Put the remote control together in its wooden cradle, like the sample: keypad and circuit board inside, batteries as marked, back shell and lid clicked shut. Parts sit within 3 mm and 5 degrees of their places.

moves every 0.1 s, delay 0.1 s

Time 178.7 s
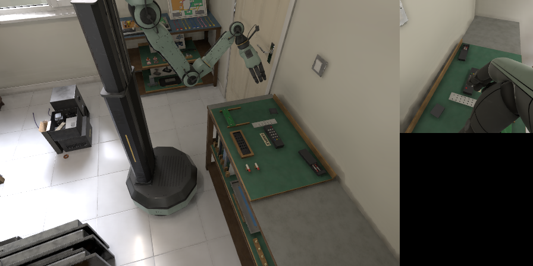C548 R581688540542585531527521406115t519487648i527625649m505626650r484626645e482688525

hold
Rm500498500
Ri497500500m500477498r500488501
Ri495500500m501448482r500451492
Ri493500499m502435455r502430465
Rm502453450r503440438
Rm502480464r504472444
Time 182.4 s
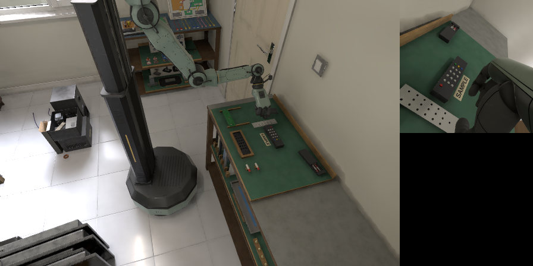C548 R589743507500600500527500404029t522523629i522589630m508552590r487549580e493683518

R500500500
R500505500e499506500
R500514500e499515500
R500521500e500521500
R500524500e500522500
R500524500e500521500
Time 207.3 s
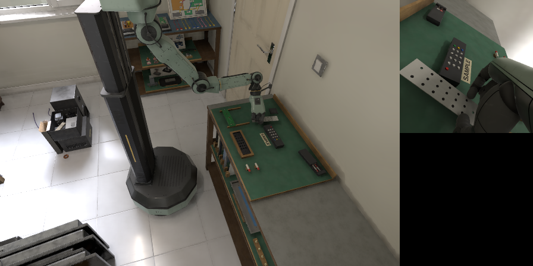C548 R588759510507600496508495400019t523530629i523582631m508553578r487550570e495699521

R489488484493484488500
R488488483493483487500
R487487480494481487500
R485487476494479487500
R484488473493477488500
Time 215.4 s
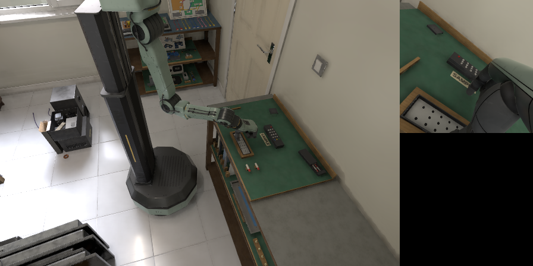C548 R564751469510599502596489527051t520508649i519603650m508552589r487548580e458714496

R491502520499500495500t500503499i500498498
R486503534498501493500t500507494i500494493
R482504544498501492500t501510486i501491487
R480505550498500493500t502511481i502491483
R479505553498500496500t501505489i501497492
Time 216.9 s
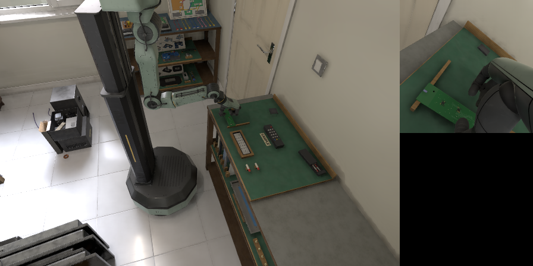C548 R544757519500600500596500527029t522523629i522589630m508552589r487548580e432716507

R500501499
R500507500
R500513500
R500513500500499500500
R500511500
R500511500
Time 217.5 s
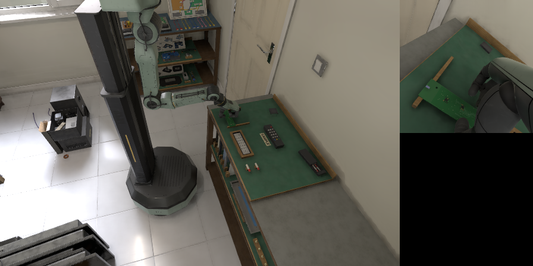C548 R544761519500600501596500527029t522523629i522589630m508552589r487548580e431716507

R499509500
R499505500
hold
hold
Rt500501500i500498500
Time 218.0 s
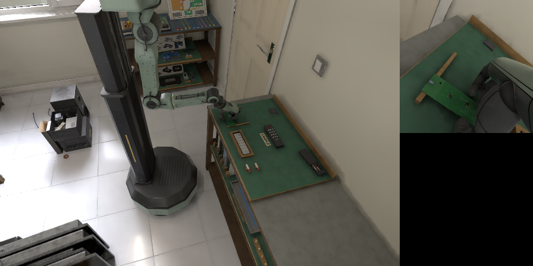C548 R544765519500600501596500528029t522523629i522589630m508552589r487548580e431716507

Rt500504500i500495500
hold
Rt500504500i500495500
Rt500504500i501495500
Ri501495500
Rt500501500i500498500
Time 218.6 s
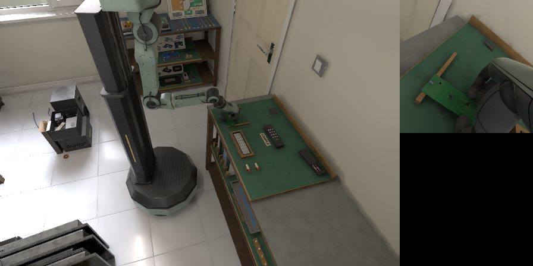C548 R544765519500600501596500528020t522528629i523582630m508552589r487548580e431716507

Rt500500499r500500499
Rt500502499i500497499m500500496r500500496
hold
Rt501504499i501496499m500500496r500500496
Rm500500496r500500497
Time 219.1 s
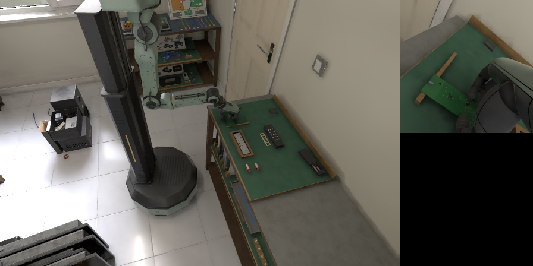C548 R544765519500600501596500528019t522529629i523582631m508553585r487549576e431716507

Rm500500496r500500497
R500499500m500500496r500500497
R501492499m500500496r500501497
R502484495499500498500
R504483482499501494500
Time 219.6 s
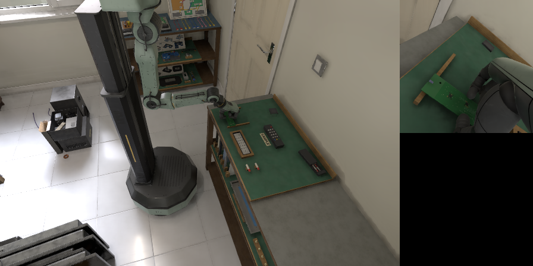C548 R545761518501600500596499528019t523529629i523582631m508553579r487549571e431716507

R506487468499501490500t500502499m500501499r500501498
R510492456498500487500
R512496450498500488500
R514499447499500493500
R515499446499500498500
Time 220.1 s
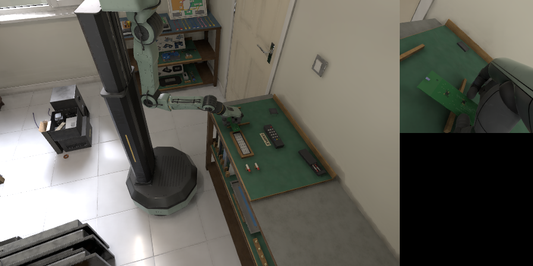C548 R550757498519598499594482527019t523529629i523582631m508554578r487550569e429716510

R516500447500501505500
R516500450501501511500
R514500458501500513500
R511501467500500511500
R508503478500500507500
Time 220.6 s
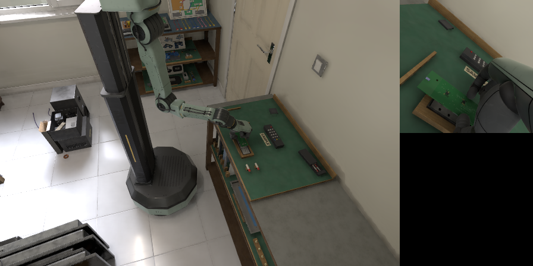C548 R558758471506600501596494527019t523529629i523582631m508554578r487550569e451715501

R504505488500500504500
R501504495499500502500
R500501499499500501500
hold
hold
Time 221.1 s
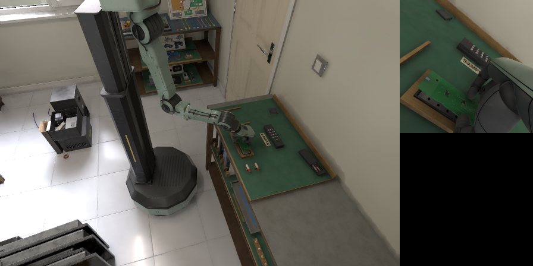C548 R559759466500600500596500528019t523529629i523582631m508554578r487550569e458714496

R501504497498500499500
R502507494496500499500
R501507495496500500500
R501505498
R500503500t500501500i500499500
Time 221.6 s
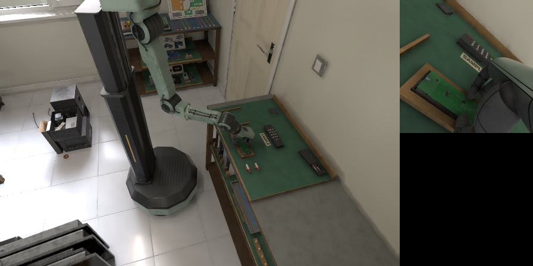C548 R560762464500600496596501528019t523529629i523582631m508554578r487550569e458714496

Rt500499500i500501500
hold
Rt500498500i500502500
Rt500498500i500502500m500500501r500500501
Rt500495500i499505500m500499505r500499505
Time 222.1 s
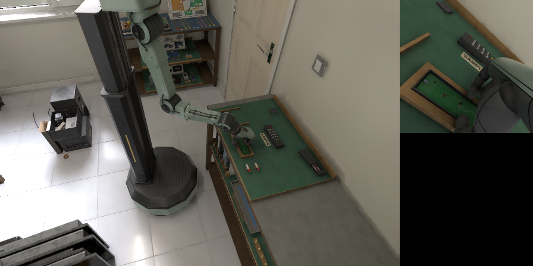C548 R560763464500600496596501528022t523528629i523583631m508554578r487550569e458714496

Rt500495500i499506500m500500507r500499507
Ri499506500m500500507r500499507
Rt499499500m500500506r500499505
R500498500i499501500m500499504r500499503
R500489500m500499503r500500502
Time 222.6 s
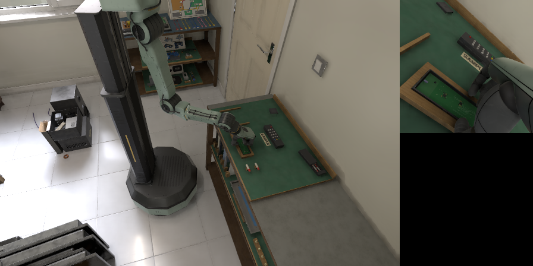C548 R560762464500600496596501528029t522523629i522590631m508553587r487549578e458714496

R500479500
R500475500m500500501r500500501
R500478500
R500488500500500500500
R500497500
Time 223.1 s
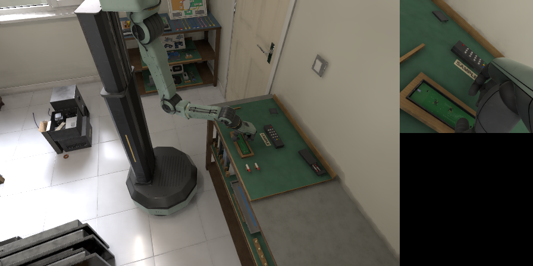C548 R560752464501600495596500528029t522523629i522590631m508552590r487548580e459714496

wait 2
Rt505502501i500503501m500500501
Rt531518504i500521508m499499518r500499508
Rt554542495i504553503m497535554r498510539
Rt555565478i506565492m497597552r494559563
Rt528574462i512556479m499622516r491612537
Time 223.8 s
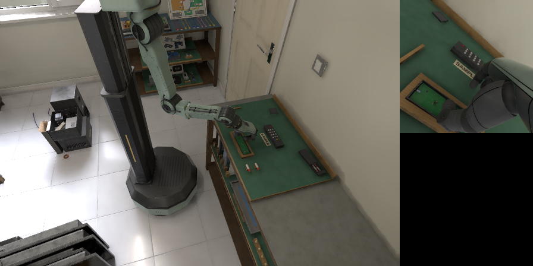C548 R560752464501600495596501528029t565549631i523628639m506565631r486550606e459714496

Rt498562462i510527485m501591483r493613496
Rt487537474i507512489r496569472
Rt494513488i501500500m500508494r499523481
Rt496492507i492475521m499474515r500495504
Rt490473517i488435535m499418518r503442526
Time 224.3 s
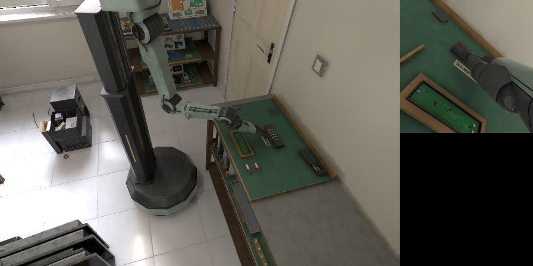C548 R560752464501600495596501528029t577620590i532664624m505671634r477671619e459714496

Rt476458517i491404527m501385478r507391504
Rt462449503i497416509m503409446r509393457
Rt465458495m502459446r506437442
Rt476473491i501487497r503483461
Rt487487495i500499500m501499492
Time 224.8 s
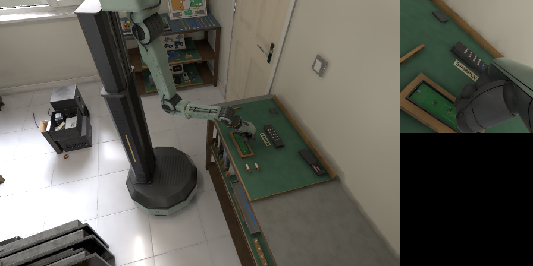C548 R560752464501600495596501528000t540563603i524554648m507553594r486549590e459714496

Rt490493496i499503501r500500493
R502494500500500499500t491494497i499504500r500501494
R503485499500501498500t493497497i499504499
R510481496501504493500t498497499i500501499
R521483492501508486500t497498497i499501500
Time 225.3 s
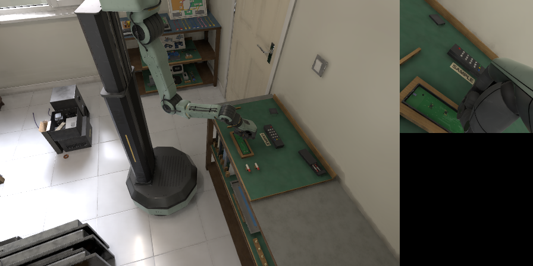C548 R562747464506600496597495525000t530553600i523558647m508552590r487549580e459714495

R529485490500511481500t497499497i499502501
R534487489499513478500i500499500
R538487488498514477500t499501499i500501501
R544485487498515477500t500501499i500498501
R548483486499516479500i500499501
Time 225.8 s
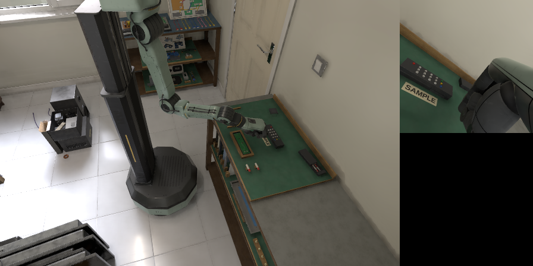C548 R581739458538592490593462505000t527552597i523558648m508552590r487549579e457714497

R551481485501517484500i500496499
R552480484503516488500i500499500
R551479485505515492500i500501500
R548479486506514494500
R545480487504514495500
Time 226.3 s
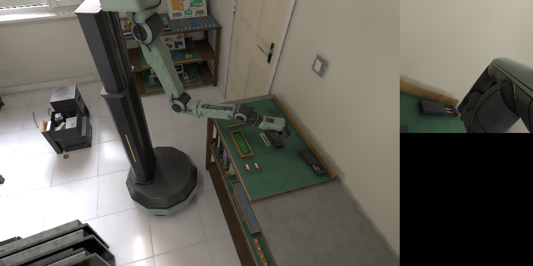C548 R610728450553583482579444476000t527552597i523557649m508552590r487549579e472710494

R542482489502514496500i500502501
R540483490500513497500
R536485491498512497500
R533486492497512498500i500501500
R532486492497512498500
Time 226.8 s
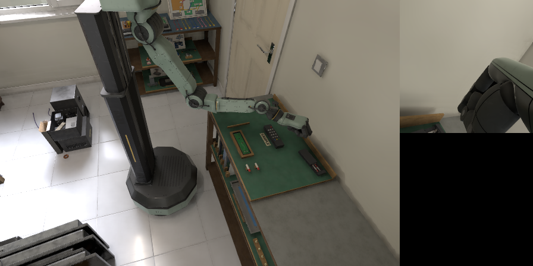C548 R633719443552580469566440455000t527553597i524557649m508552590r487549579e497697492

R531486492496511498500
R529488493496510498500i499502501
R526490494497509499500
R520494495498508499500i500501500
R513498497498505499500
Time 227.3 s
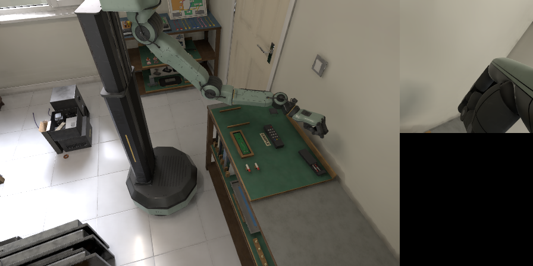C548 R647713439548576457556435448000t527553597i523558649m508552590r487549579e513684492

R506500499
hold
hold
hold
R500501500
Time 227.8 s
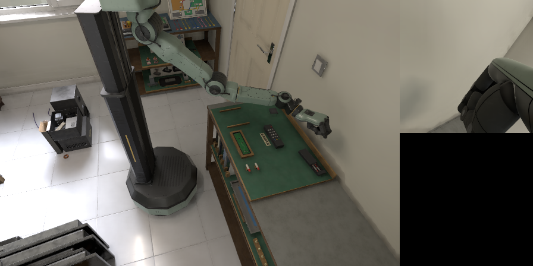C548 R649713438548575455554434448000t527553596i524558649m508552590r487549579e519678492

R500505500e501504500
R500510500e501510500
R500517500e501516500
R500522500e502518500
R500523500e502518500
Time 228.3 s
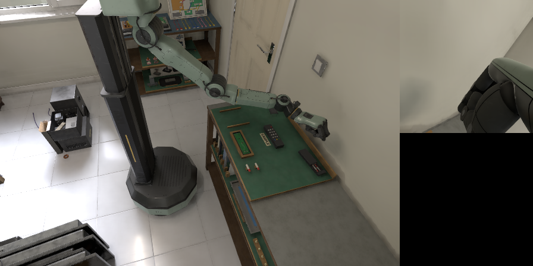C548 R649719438547576455554434448000t528553596i524558649m508552590r487549579e519682492

R500520500e501517500
R500518500e501517500
R500518500e501518500
R500518500e501519500
R500519500e501519500
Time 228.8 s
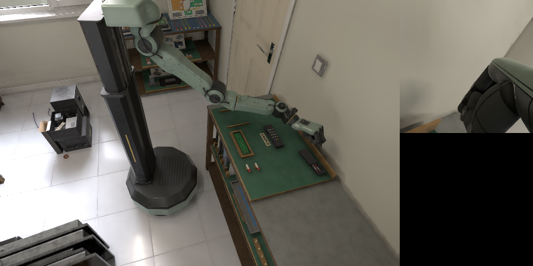C548 R649730438548575455554434448000t528553596i524558649m508552590r487549579e519691492

R500518500e500519500
R500518500e500519500
R499518500e500519500
R500517500e500518501
R500518500e501518500
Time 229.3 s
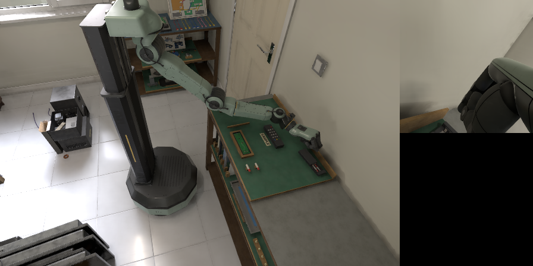C548 R649741438548575455554434448000t528553596i524558649m508552590r487549579e519702492

R500518500e501519500
R500518500e500519500
R500518500e501519500
R500517500e500519501
R500512500e499520501
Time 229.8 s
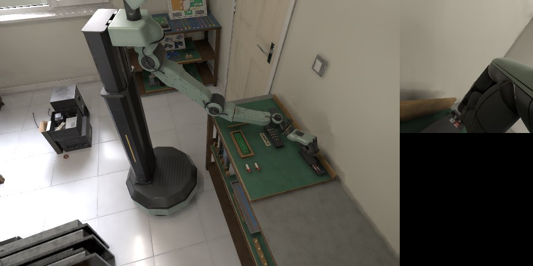C548 R649752438548575455554434448000t528553596i524558649m508552590r487549579e519714492

R500506500e499513501
hold
hold
R499500500
hold
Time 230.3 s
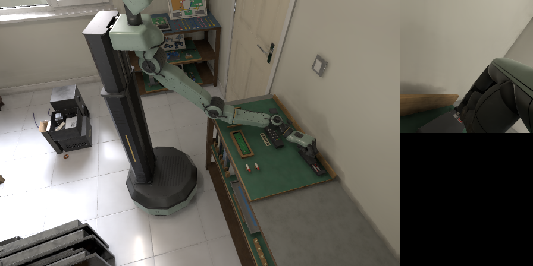C548 R649753438548575455554434448000t528553596i524558649m508552590r487549579e519718492

hold
R500505500500501500500
R500511500
R500513501
R500513501500500501500
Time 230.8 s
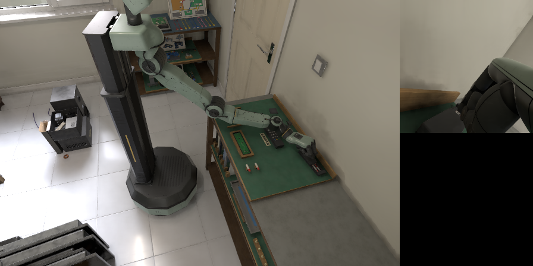C548 R649756438547575454554434447000t528553596i524558649m508552590r487549579e519717492

R500512500
R500510500
R494508499500500500500i499503501
R487507498
R481506496i499502501
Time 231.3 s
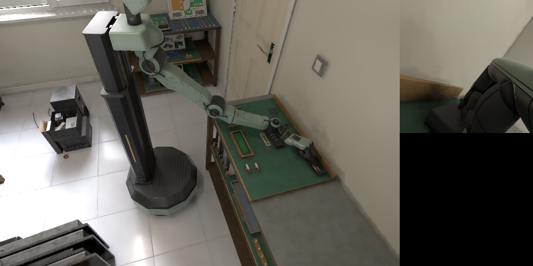C548 R648760439547575454554434448000t528553596i523562650m508552590r487549579e520716492

R478505496
R477504496i500496499
R478504497i501493498
R479504497i501492498
R478504497i501490497
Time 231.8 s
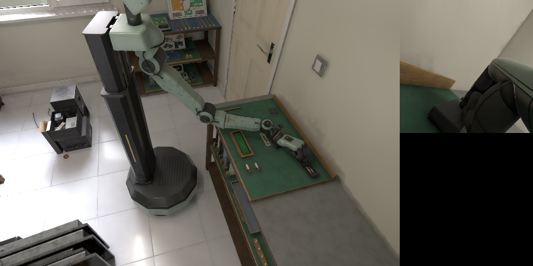C548 R637760437547575454554434448000t528553596i522566651m508552590r487549579e508729493

R478504497i501490497
R478504497i502488496
R478504497i502489496
R478505497i502488496
R478505497
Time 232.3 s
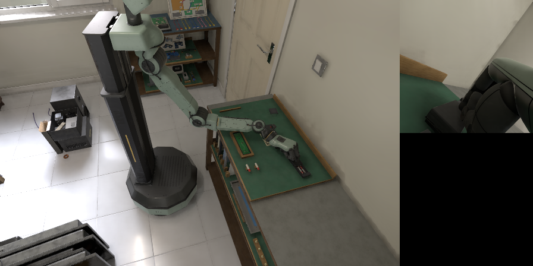C548 R625760436548575454554434448000t528553596i523561650m508552590r487549579e495739494

R478506497i502489496
R479506497i502487495
R481506498i502487495
R486502498i502486495
R492497498i503486494
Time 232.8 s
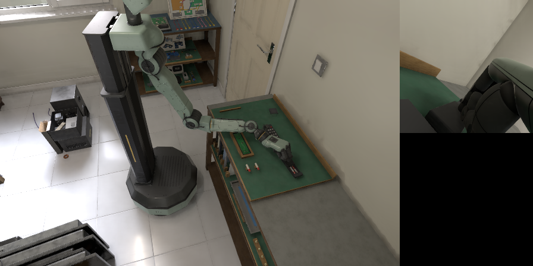C548 R617759435548575454554434448000t528553596i523558649m508552590r487549579e488744495

R497490499i502489495
R499484500i502490495
R500482500i499498499
R500485500i499504502
R500491500i498506503
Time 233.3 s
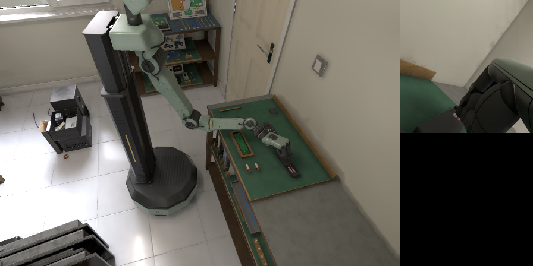C548 R615753435547576454554435447000t527552597i526549646m508552590r487549579e487744495

R500497500i499506502
Ri499504501
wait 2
Rt500501503i499507502m499500502
R500500500t498497526i499519505m499501517
Rt495473548i500548505m498521544
Rt492445547i505559501m500558555
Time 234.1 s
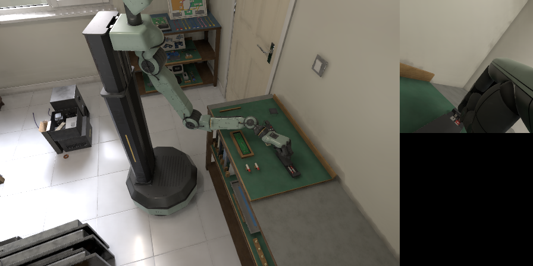C548 R615751435547576454554435447000t526552612i523567652m507552601r487549579e487744495

Rt494440525i505550496m501568540
Rt498464505i507527495m502552515
Rt500475496i504511497m501523501
Rt499472493i503503499m500508499
Rt499470492
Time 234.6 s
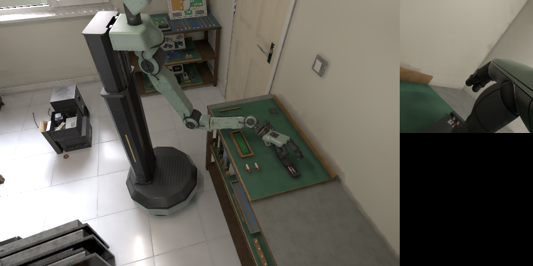C548 R616749434547575454554434447099t520507651i530625649m508624650r487549579e488743494

Rt500470492m500501500
Rt500468491
Rt500466489
R499509501t499486497i500495501m500498500
R498503501500498502500t499499498i500491501m500495500
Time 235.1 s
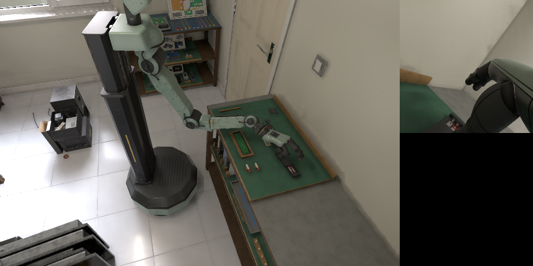C548 R616748434548575454554434447109t520497650i531625649m508626650r487549579e488743494

R498498500501495502500t499506499i500489501m500491500
R499497499501490502500i500490500m500490500
R500498498502487503500t500508499i500490500m500489500
R499501498502485503500t500508500i500490500m500489500
R500501498501484503500t500510500i500489500m500489500
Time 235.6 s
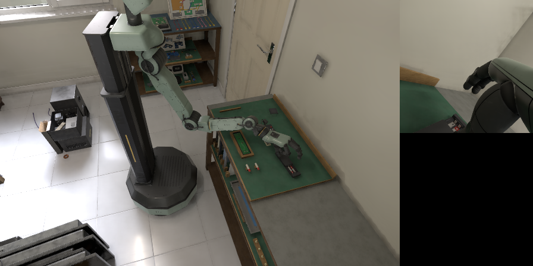C548 R616748434549578462563438454089t519504649i531610650m508614650r487549579e486744492

R501502498500484504500t500504500i500491500m500489500
R501502499498483505500t500502500i500496500m500495500
R500503499497482506500t500502500i500498500m500495500
R501502499495482506500
R502500499493481507500t500503500
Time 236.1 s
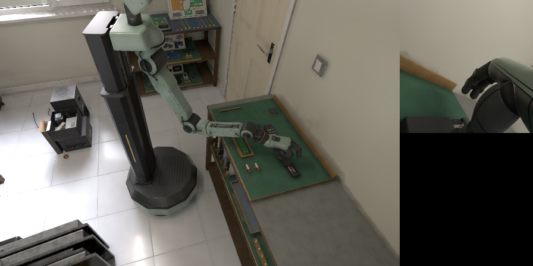C548 R616749434552582476580444478069t519512649i531599650m508601650r487549579e486743485

R503501499496480511500i500497500m500498500r500500499
R504501498501480516500t500499500i500500499m501500500r500499500
R504502498504481520500t500500499i500501500
R504502497505483522500t500501500i500501500r500500501
R504501498505486521500
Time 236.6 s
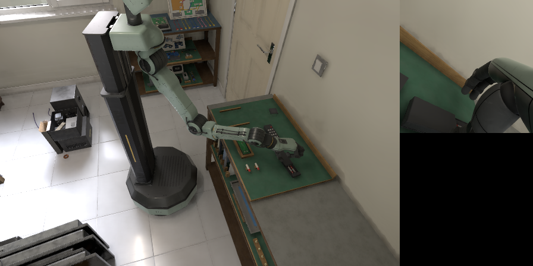C548 R617751434537592490593464512065t519513649i531597650m508598650r487548579e497732473

R503500499503489518500m500499500
R503500500502490516500
R502501500502491514500
R502504500501493510500
R501505500500496506500
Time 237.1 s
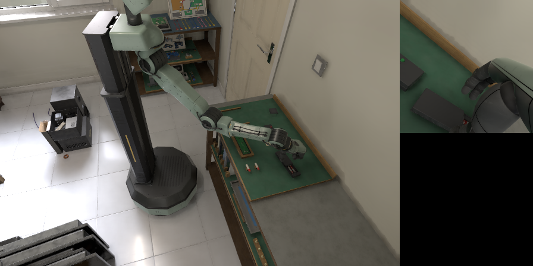C548 R617752434505600500595495532064t519515649i531598650m509598650r487548580e514709463

hold
hold
hold
R500501500
R500507500
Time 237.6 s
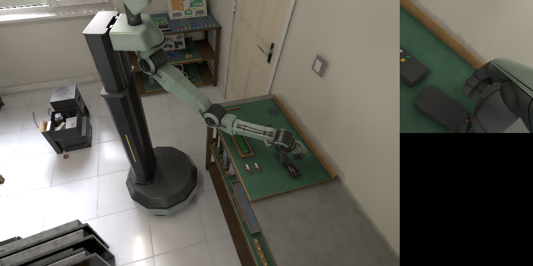C548 R617753434500600500594500535063t519515649i531598650m509597650r487548580e517704462

R500513500
R500514500
R500511500
R500510500
R500509500
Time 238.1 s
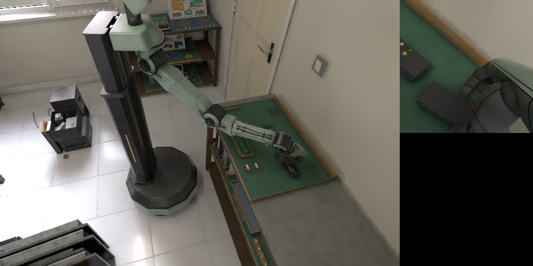C548 R617759434500600500594500535063t519515649i531598650m509597650r487548580e517705462

hold
R500501500
Rt500501500i500498500m500498500
R500500500500499500500t500504500i500495500m500495500
Ri500495500m500495500
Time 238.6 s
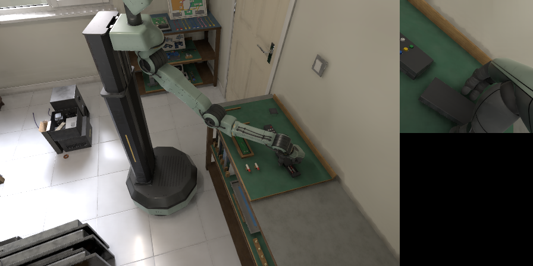C548 R617761434500600500593500536061t519516649i531596650m509595650r487548580e517704462

Rt500504500i500495500m500495500
Rt500504500i500495500m500495500
Rt500504500i500495500m500495500
Rt500504500i500495500m500495500
Rt500504500i500495500m500495500
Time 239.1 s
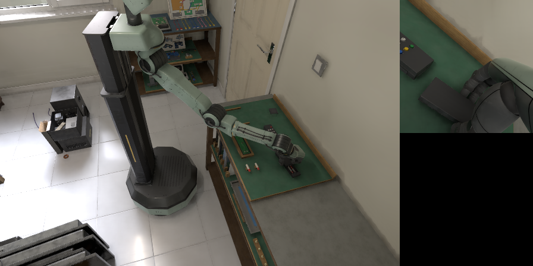C548 R617761434500600500593500536047t520522649i531588650m509588650r487548580e517704462

Rt500500499i500495500m500495500
Rt500506499i500498499m499498499r500500499
Rt501517497i499494499m499494498r500500497
Rt502529494i499490497m499490496r500500496
Rt502529493i499487497m500487496
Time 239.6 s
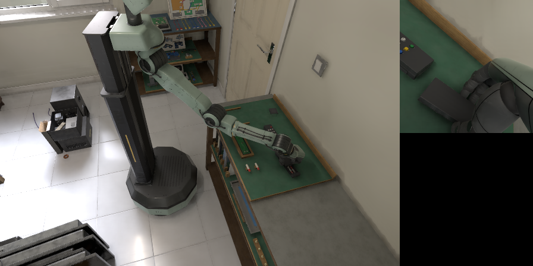C548 R617761434500600500593500536043t519523649i531586650m508586650r487549578e517704462

Rt502529493i499485496m500485495r500500497
Rr500500497
Ri498485497r500500497
Ri498486497r500500497
R500498500r500501497
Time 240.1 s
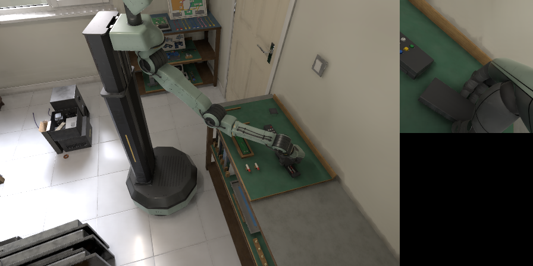C548 R617761434500600500593500536042t519524649i531585650m509585650r487549573e517704462

R498489501500500499500
R496481502499501498500t503529493r500501497
R493482504498501496500
R489488507498501493500
R487491508498501492500r500501498
